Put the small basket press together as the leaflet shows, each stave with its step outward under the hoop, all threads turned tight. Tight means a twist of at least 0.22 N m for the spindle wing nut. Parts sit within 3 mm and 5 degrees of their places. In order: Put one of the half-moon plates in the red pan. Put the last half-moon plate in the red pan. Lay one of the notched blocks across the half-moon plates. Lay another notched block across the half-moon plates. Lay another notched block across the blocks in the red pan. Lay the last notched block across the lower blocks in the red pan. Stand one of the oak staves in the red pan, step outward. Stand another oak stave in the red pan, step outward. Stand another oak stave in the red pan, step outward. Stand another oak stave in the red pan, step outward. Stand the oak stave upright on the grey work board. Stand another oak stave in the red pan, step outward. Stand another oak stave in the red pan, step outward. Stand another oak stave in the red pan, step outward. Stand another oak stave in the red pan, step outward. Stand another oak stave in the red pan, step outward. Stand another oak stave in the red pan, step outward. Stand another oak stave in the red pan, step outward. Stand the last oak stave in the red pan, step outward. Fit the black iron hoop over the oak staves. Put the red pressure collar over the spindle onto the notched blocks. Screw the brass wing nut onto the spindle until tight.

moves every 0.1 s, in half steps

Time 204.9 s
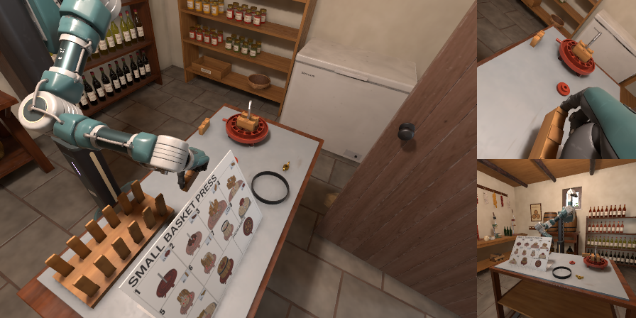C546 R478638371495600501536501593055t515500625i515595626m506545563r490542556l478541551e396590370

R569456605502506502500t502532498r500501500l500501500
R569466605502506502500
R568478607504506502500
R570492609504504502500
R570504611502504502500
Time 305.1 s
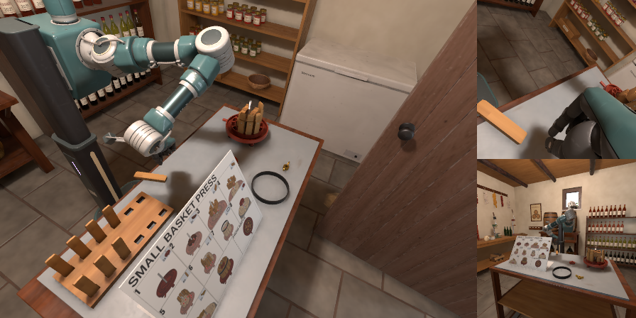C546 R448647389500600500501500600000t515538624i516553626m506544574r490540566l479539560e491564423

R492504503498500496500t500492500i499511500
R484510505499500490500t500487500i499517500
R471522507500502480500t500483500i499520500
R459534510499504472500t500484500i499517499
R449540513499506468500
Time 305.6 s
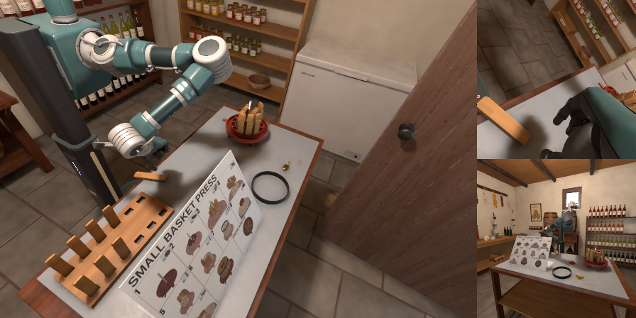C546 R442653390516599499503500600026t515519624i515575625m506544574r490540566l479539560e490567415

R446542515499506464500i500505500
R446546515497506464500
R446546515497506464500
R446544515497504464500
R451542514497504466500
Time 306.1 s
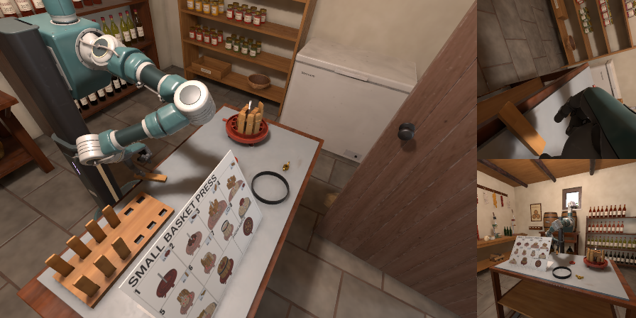C546 R429664394548588497508500600031t515515624i515578626m506544574r490540566l479539560e480588391

R461534510496504474500
R475522510497504484500
R487510507499502492500
hold
hold
hold
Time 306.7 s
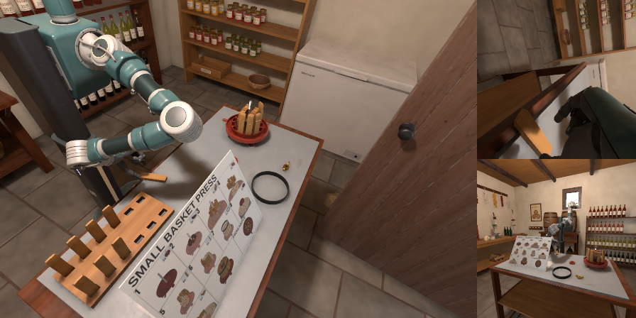C546 R425668395557582495510500600031t515515624i515578626m506544574r490540566l479539560e472599383

hold
R498508504
R495518506
R495528506
R498530504
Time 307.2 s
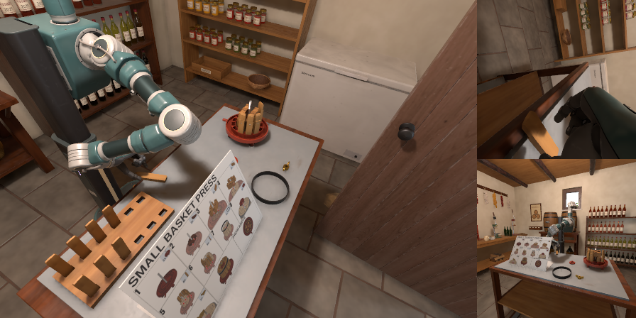C546 R424672395557582495510500600031t515515624i515578626m506544574r490540566l479539560e471601382

R500530502
R500528502
R498522502
R498514502
R500506502
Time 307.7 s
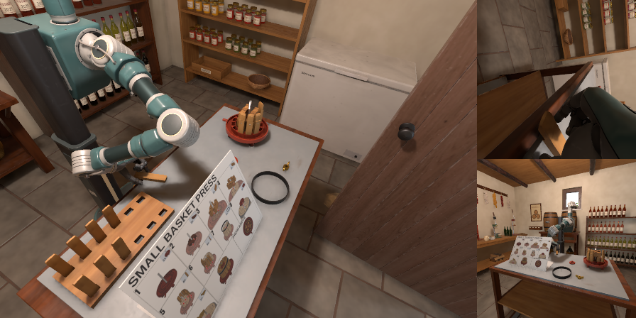C546 R424678395557582495510500600031t515515624i515578626m506544574r490540566l479539560e469604382

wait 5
R500500504
hold
hold
hold
Rt500506500i500495500
hold
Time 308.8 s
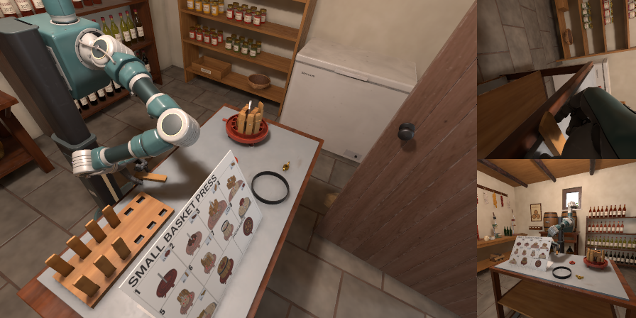C546 R425678395557582495510500600029t515516624i515577626m506544574r490540566l479539560e469604382

Ri500495500
Rt500504500i500494500
Rt500504500
Ri500494500
Rt500504500i500494500
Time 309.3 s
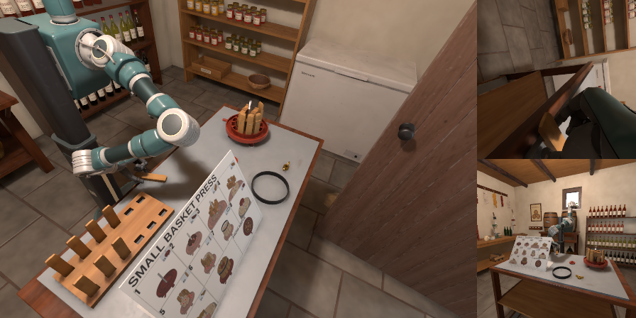C546 R425678395557582495510500600018t515523624i515569626m506544574r490540566l479539560e469604382

Rt500504500i500494500
Rt500504500i500494500
Rt500501500i500497499
Rt500502499i500496498m500500499r500500498l500500499
Rt500503499m500500498l500500498
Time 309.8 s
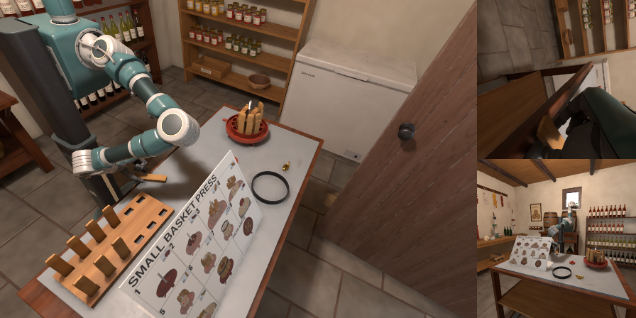C546 R425678395557582495510500600014t515525625i515564626m506544574r490540566l479539560e469604382

Ri500497499m500500497r500500497
Rl501500498
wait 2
R502498502
R508496501t500503500i500498500
R520494500
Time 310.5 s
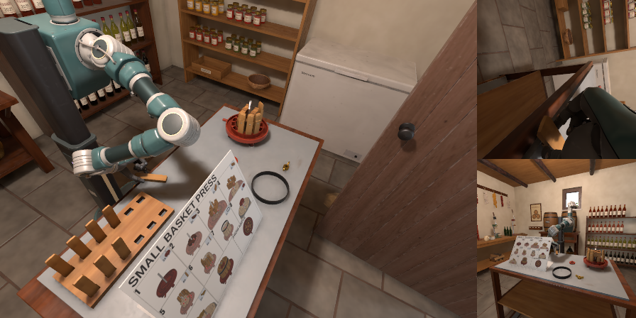C546 R425678395557582495510500600014t515525624i515564625m507544571r490540563l479539557e470603382

R530494499t500502500
R538496500
R542498498
R544498498
R544498498
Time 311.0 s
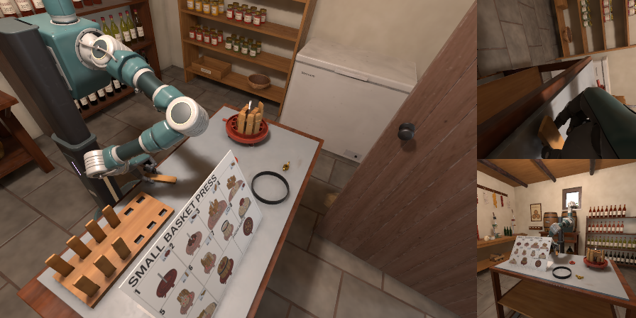C546 R436677394557582495510500600014t515525625i515564626m507544571r490540563l479539557e476596387

R544498498
R545498496
R545498496
R543496496
R536492497
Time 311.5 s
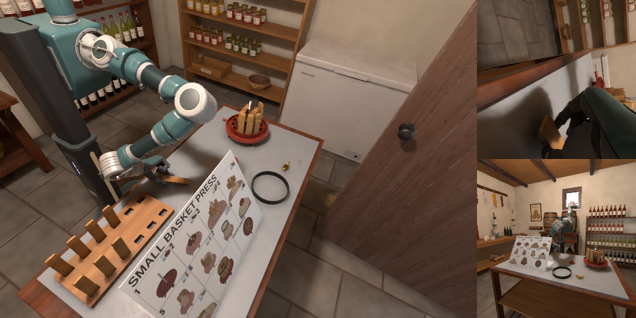C546 R448677393557582495510500600014t515525625i515564626m507544571r490540563l479539557e481589393

R530488499
R520480500
R510472501
R506470501
R508470501
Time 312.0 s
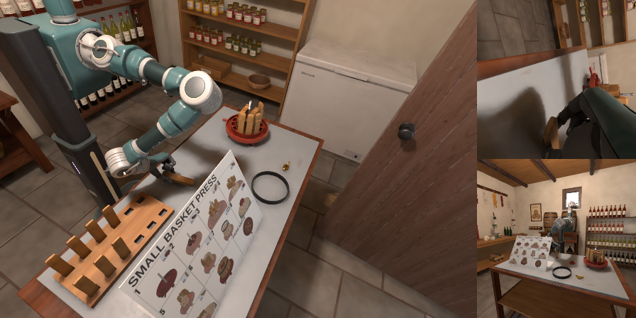C546 R453672392557582494510500600014t515525625i515564626m507544571r490540563l479539557e484583397

R512470501
R514470499
R514472499
R514476499
R510482501
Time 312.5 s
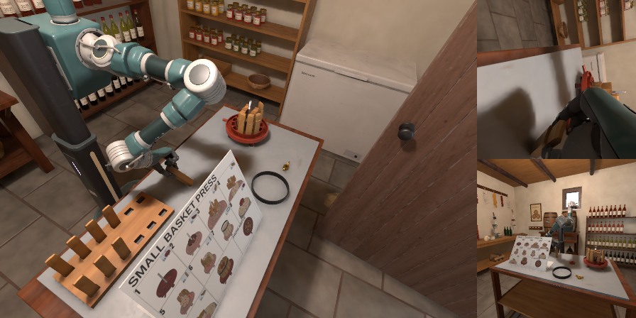C546 R457664392557582494510500600014t515525625i515564626m507544571r490540563l479539557e486577402

R506488501
hold
hold
R500500502
hold
Rt500504499i501496499
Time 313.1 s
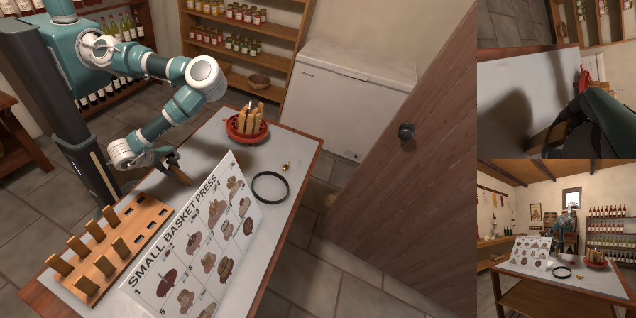C546 R458663392557582494510500600014t515525625i515564626m507544571r490540563l479539557e487576403

Rt500506499i501494499m500500499r499501499l500501499
Rm500500497r500501498l500501498
Rt500507499i501493499r500501497
Rm500500497l500500498
Rr500501498
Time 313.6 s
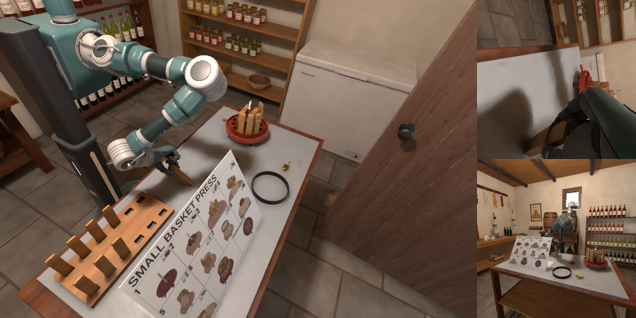C546 R458663392557582494510500600013t515526625i516564626m507544568r490541560l479540555e487576403

hold
hold
R498494500
R498488500
R502480502501504508500
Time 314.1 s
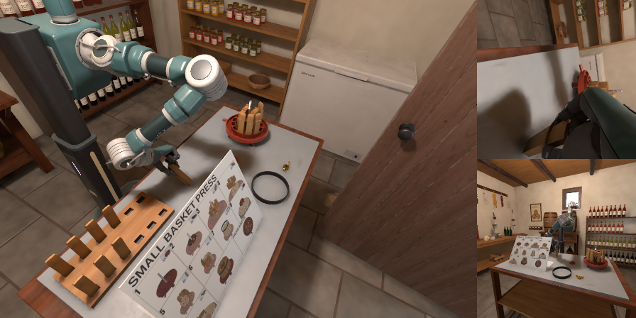C546 R458662392557582495510500600013t515526625i516564626m507544567r490542559l479540554e487575404

R506474501503510516500
R510474501504514524500
R512476499505518531500
R510476497507520533500
R505476492509520535500
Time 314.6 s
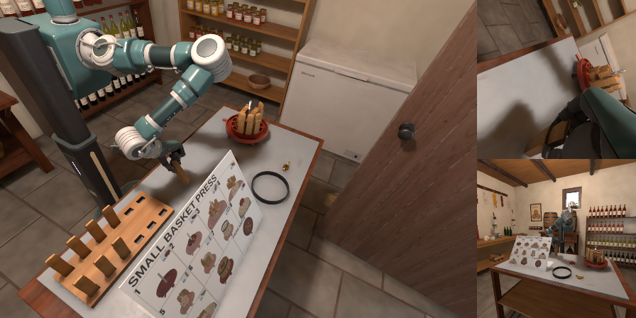C546 R460655391532594492525499597013t515526625i516564626m507544567r490542559l479540554e490566414

R490476483511520533500
R474476474513520531500
R461476468513520531500
R455478464513518531500
R453480462514516527500
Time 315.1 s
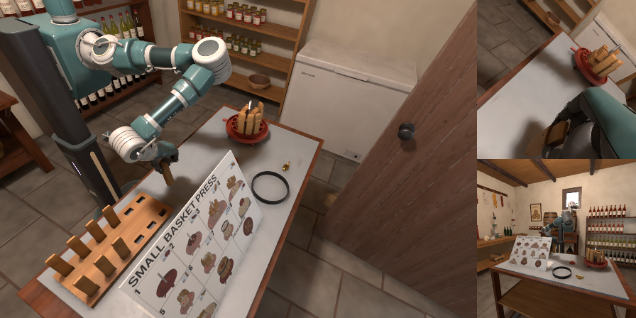C546 R451649383502600500542499591013t515526625i516564626m507544567r490542559l479540554e490568414

R452484459512514521500
R452492459507510515500
R452500457503506506500t501507498m500500499l500501499
R452504457502502502500
R452504457
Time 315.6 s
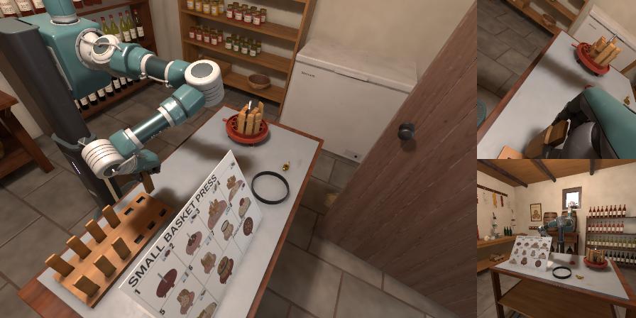C546 R440648373494600506548498587013t515526624i516564626m507544566r490542559l478541553e486578401

R459508464
R467510471
R479510484
R490508495
R498506502
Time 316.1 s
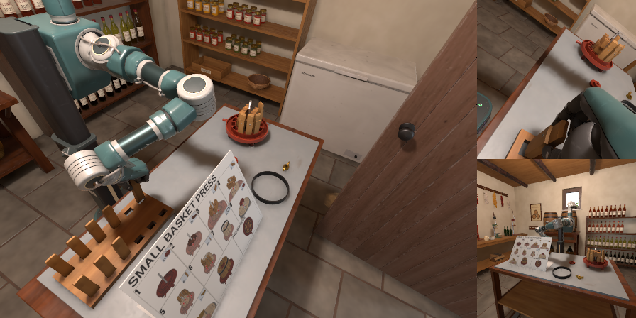C546 R432651366494600506548498588013t515526624i516564626m507544566r490542559l478541553e482584393

hold
hold
R498498502t502506499
hold
R498500502
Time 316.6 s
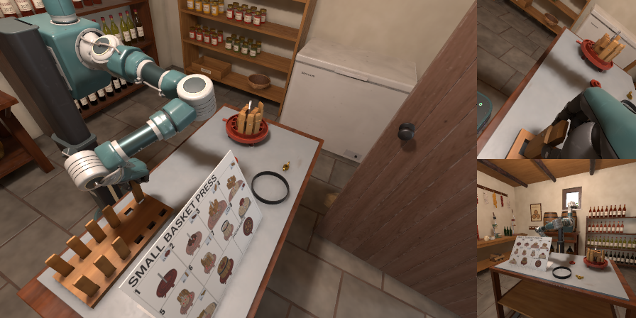C546 R432651366494600506548498588013t516526624i516564626m507544566r490542559l478541553e481584393

R498502504502500500500
R498504504504500502500
R496506502506500503500
hold
R498502504504500500500
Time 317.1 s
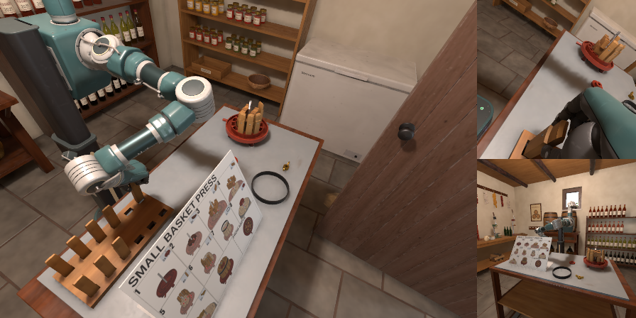C546 R432652366492599509548496588013t516526624i516564626m507544566r490542559l478541553e481585392

R498502504
hold
hold
hold
R502498504
R504498504
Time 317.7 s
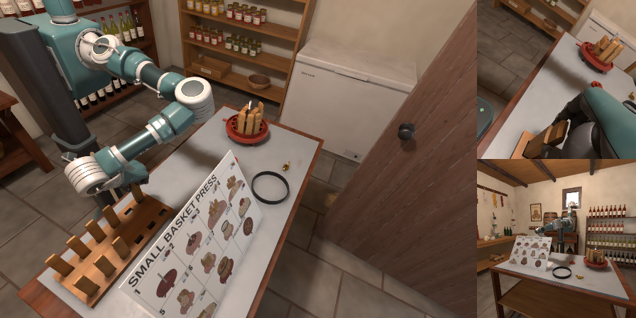C546 R432652366492599510548495587013t516526624i516564626m507544566r490542559l478541553e481586392

R504500504
R500504504
R498506504
R498508502t499506499
R500510502
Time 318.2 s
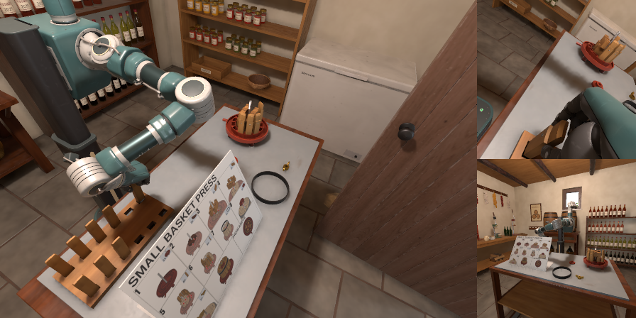C546 R432654366492599510548495587013t516526624i516564626m507544566r490542559l478541553e481586392

R500512502
R500508504
hold
hold
hold
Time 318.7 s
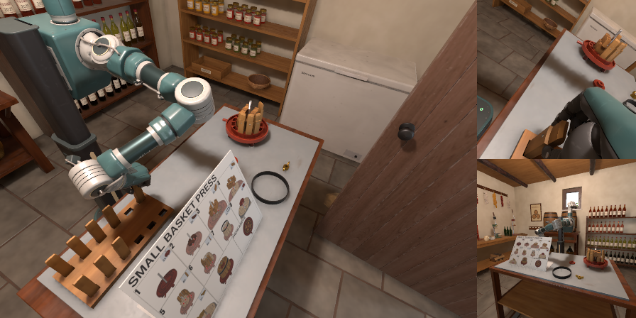C546 R432656366492599510548495587013t515525624i516563626m507544566r490542559l478541553e480586391

R498510502t500503499i500497499
R496518502498500502500t501500500i500499500
R498516502t500499500i500501500
R500508502t500498500i500502500
Rt500498500i500502500
